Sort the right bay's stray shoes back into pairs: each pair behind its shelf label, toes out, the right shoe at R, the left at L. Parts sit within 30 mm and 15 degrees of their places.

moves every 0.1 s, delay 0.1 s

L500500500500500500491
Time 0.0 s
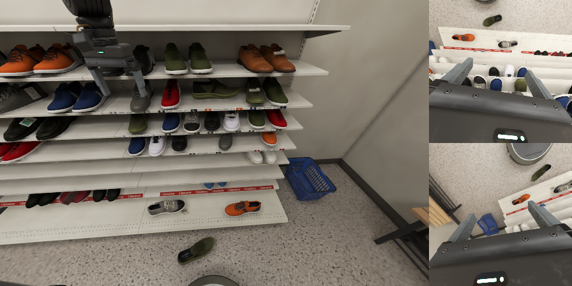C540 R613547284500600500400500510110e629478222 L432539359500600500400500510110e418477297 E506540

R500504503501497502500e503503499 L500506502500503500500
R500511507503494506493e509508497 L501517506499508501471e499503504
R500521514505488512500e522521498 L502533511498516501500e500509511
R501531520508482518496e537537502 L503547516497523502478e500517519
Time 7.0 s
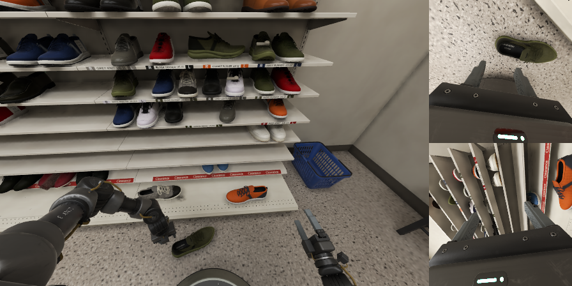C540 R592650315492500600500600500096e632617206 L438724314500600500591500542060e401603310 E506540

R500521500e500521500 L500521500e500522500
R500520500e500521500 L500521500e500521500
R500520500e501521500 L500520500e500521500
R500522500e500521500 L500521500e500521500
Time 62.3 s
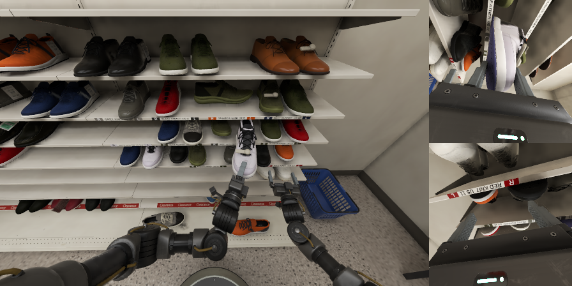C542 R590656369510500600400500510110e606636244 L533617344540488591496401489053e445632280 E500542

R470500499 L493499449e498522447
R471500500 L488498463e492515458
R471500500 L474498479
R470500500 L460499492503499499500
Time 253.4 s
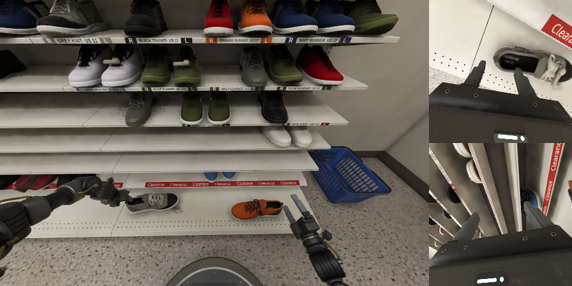C542 R583647324482500598500600500095e637613227 L373699347495597525597500522061e366593280 E500542

L498535509501499501500
L498531508
L499525506
L500514504
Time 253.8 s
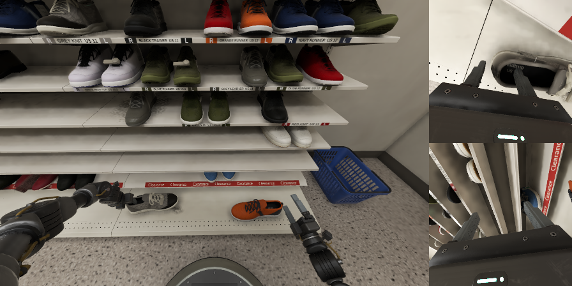C542 R583647324482500598500600500095e637613227 L372713351494597525597500523061e378603286 E500542

hold
hold
L499500500500500500460
L499500500500500500460
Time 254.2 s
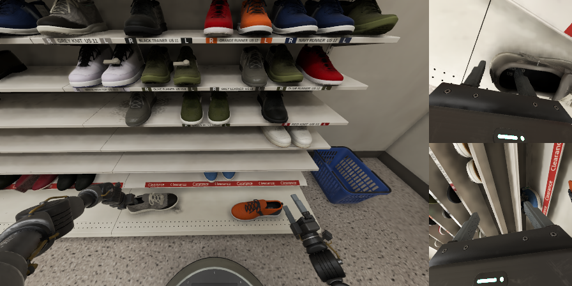C542 R583647324482500598500600500095e637613227 L372715351494596525597500523061e383605288 E500542

L500500500500500500460
L501500499500500500460
L500500500500500500462
hold
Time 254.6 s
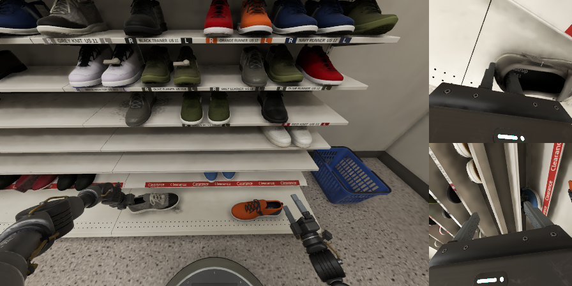C542 R583647324482500598500600500095e637613227 L372715351494596526597500523021e382605288 E500542

hold
hold
hold
hold
R496501497500498500500 L501493496500500498500
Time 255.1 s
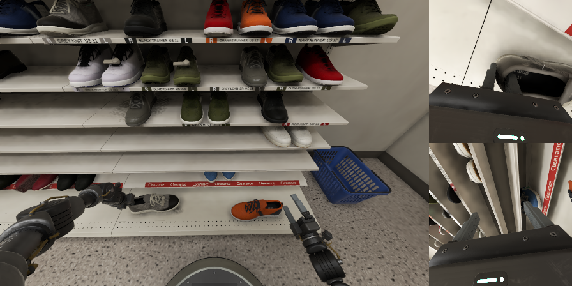C542 R583647324482500598500600500095e637613227 L372715351493596525597501523019e383605288 E500542

R490502493499496499500 L501486491500500497500
R484503489498494499500 L501481481
R479504485497492498500 L501479473
R473505482497490498500 L501473476
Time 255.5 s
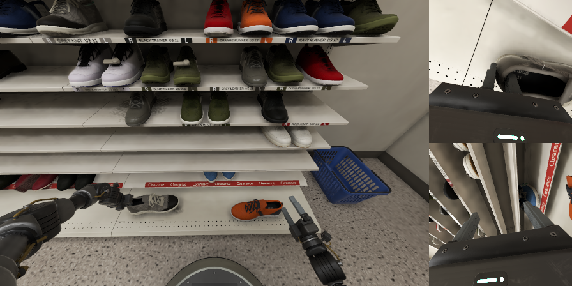C542 R579648322477502597501600499095e638613226 L372711347494597525597500523019e375602283 E500542

R470506479496489498500 L503467485500501498500
R469507478495488498500 L509466495500502497500
R468507477495487497500 L519471499500504496500
R468507477496487497500 L535481501500508493500
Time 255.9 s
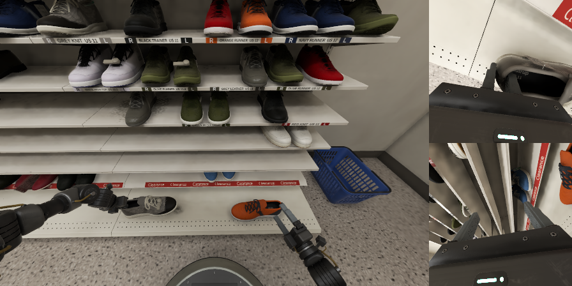C542 R566651313461509592505600493095e639611225 L374697340495597525598499521019e363592274 E500542

R468507477496488497500 L551491501499511491500
R468507477496488497500 L563496501499514490500
R467507477496487497500 L570496501499516489500
R467507476495487497500 L572494498499517489500
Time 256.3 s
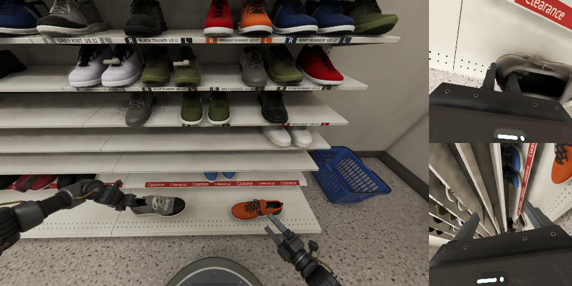C542 R552654303447516583512599488095e639611226 L396694340509597524599489504019e366594278 E500542

R468506477495487498500e500501508 L571493496499517489500
R469507477496487498500e499503509 L571491491498518489500
R469507476496488497500e498504508 L570490488498518489500
R469507476495488497500e496505506 L569487484497519489500
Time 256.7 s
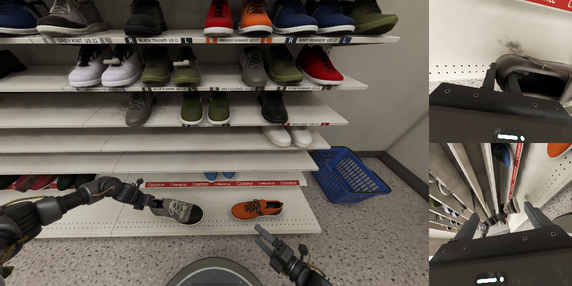C542 R541656295435522573517597485095e639611228 L421692339525595518596478483019e370597282 E500542

R470506477496488497500 L567486481497519489500
R474506480496489498500 L564486479497518490500
R479504483497491498500 L558486479497517491500
R485502488498494499500 L544488485498513492500
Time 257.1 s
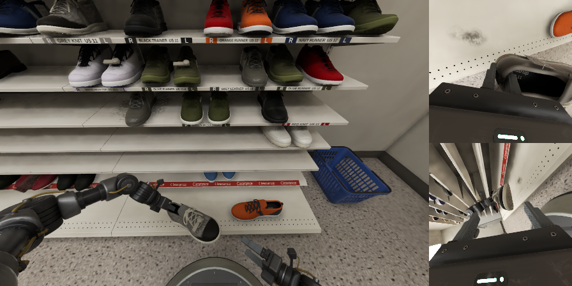C542 R529659285425529560523596483095e637614230 L449687331541591506584465459019e378600289 E500542

R490502492498496499500 L529492489498509494500
L514496494
hold
R500500500500499500500 L500499499
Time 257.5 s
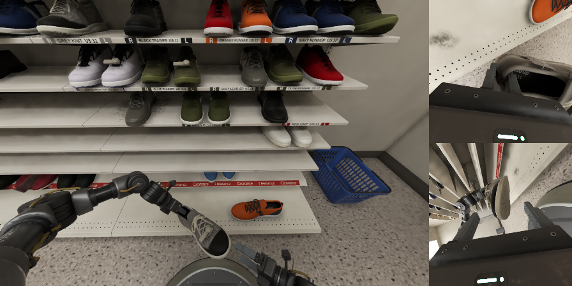C542 R524660282422532554526595482095e636615231 L462683327547588499575459448019e384602292 E500542

hold
L500499500499500498500
hold
hold
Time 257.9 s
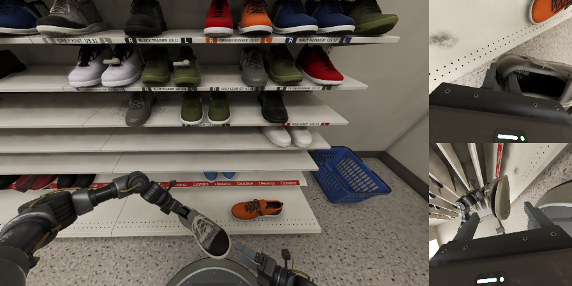C542 R524660282422532554526595482095e636615231 L462683327547588499575459448019e384602292 E500542

R500499500 L500498499
R500496500e500497500 L500495499e499493502
R500492500e500492500 L500491499498500498500e499489502
R500488499e499487500 L500486500e500485501
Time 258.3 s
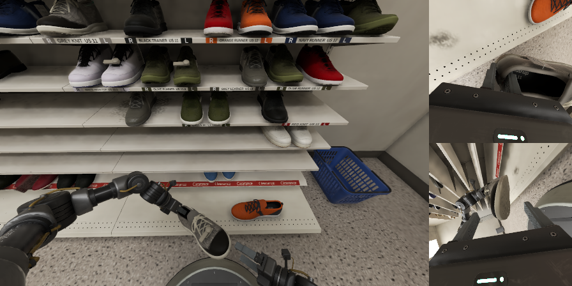C542 R524659282422532554526595482095e636615231 L462683327547588499575459448019e383601292 E500542

R500484499e499483500 L500482500e500483500
R500480500e500480500 L501478500e500479500
R500476500e500478500 L501475500e499478500
R500473500e501477500 L500472500e498476501
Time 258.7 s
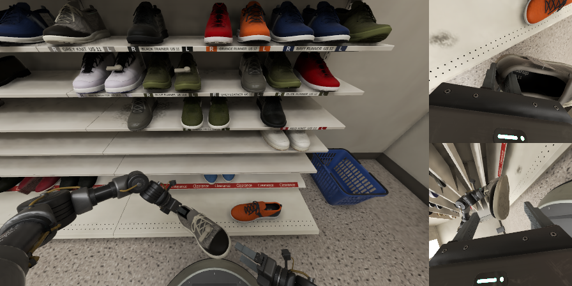C542 R524659282422532554526595482095e636615231 L462683327548588498575458448019e383601293 E500542

R500473500e501477500 L500472500e498476500
R500476500e500478500 L500475500e499477500
R500479500e500479500 L500478499e500479500
R500479500e500479500 L500478499e500479500
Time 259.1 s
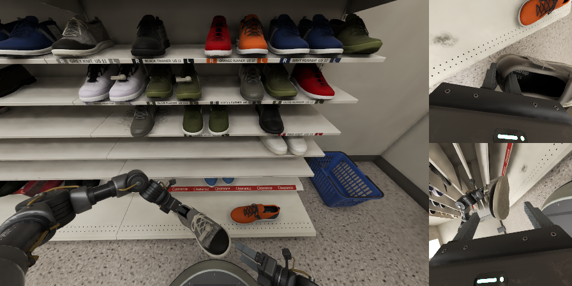C542 R524658282422532554526595482095e636614231 L462682327548588498575458449019e383599293 E500542

R500478500e500479500 L500477500e500478500
R500479500e500479500 L500478500e500479500
R500480500e499479500 L500479500e500479500
R500479500e500479500 L500478499e500478500
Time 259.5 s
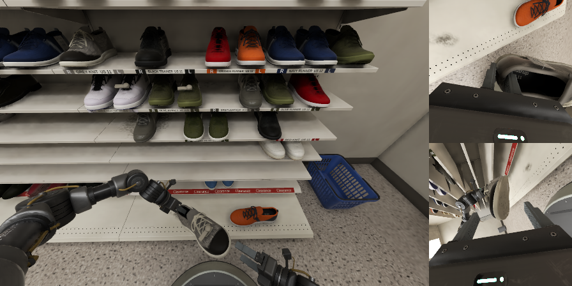C542 R524658282422532554526595482095e636615231 L462681327548588498575458448019e383600293 E500542

R500478500e500479500 L500477499e500478500
R500479499e500479500 L500477500e500479500
R500480499e499479500 L500479500e500480500
R500478500e500479500 L501477499e500479500
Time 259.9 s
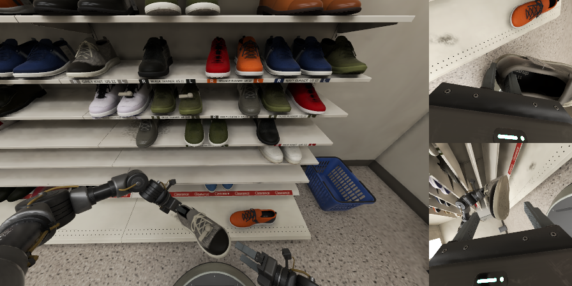C542 R524658282422532554526595482095e636614231 L462682327548588498575458448019e383599293 E500542

R500478500e500479500 L500477499e499478500
R500479500e500479500 L500478500e500479500
R500480500e499479500 L500479500e500479500
R500478500e500478500 L501477499e500478500
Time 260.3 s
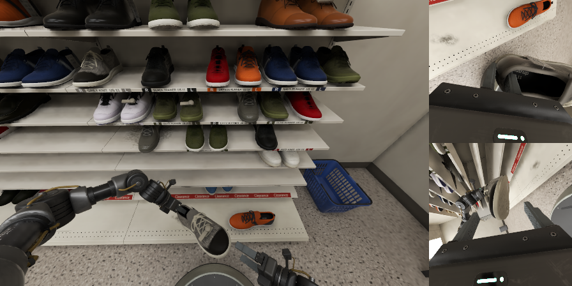C542 R524658282422532554526595482095e636615231 L462682327548588498575458448019e383600293 E500542

R500478500e500478500 L500476499e499478500
R500479500e500479500 L500478500e500479500
R500479500e500479500 L500478500e500479500
R500479500e500479500 L500478499e500479500
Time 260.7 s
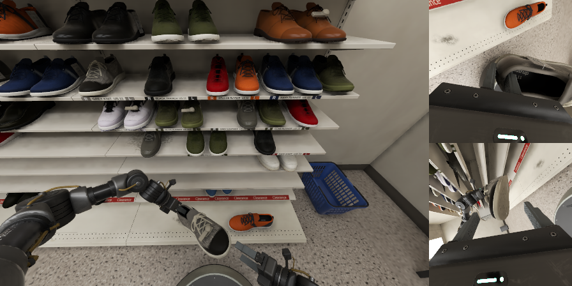C542 R524658282422532554526595482095e636615231 L462682327548588498575458448019e383600293 E500542

R500479499e500479500 L500478499e500479499
R500479499e500479500 L500478499e500479500
R500479500e500479500 L501478500e500479500
R500478500e500479500 L500477500e500478500
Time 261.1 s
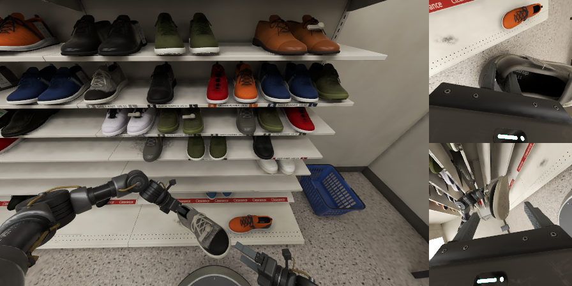C542 R524658282422532554526595482095e636615231 L462682327548588498575458448019e383600293 E500542

R500478500e500479500 L500477500e500478500
R500479500e500479500 L500478500e500478500
R500481500e499480500 L500480499e501480500
R500485500e498481500 L500483499e501481499
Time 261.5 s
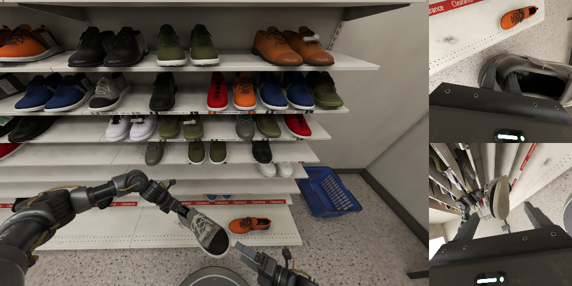C542 R524658282422532554526595482095e636615231 L462682327548588498575458448019e383600293 E500542

R500489500e498485500 L500488499e501486499
R500494500e499492500 L500493500
Re500498500
hold
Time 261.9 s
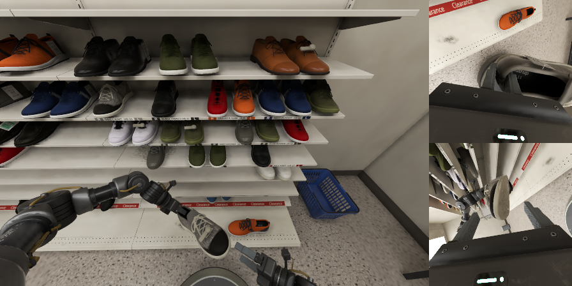C542 R524660282422532554526595482095e636615231 L462684327548588498575458448019e383601293 E500542

hold
R500499499
hold
hold
R493498500500502499500
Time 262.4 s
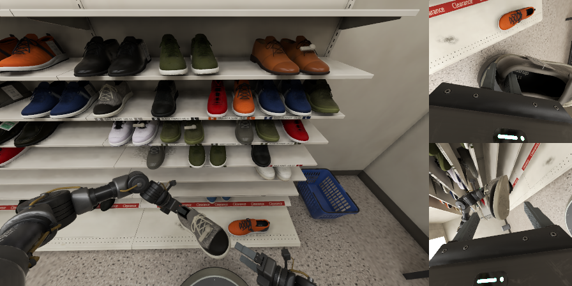C542 R524660282422532554526595482095e636615231 L462684327548588498575458448019e383601293 E500542

R485497500501504497500
R476498502501504496500
R473501507501503496497
R474505512501502498500
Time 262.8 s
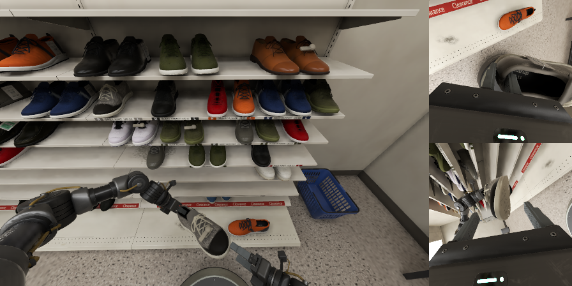C542 R519659282425534557528594482095e630620229 L462683327548588498575458448019e383601293 E500542

R477508516
R479509517
R480509516
R482508514
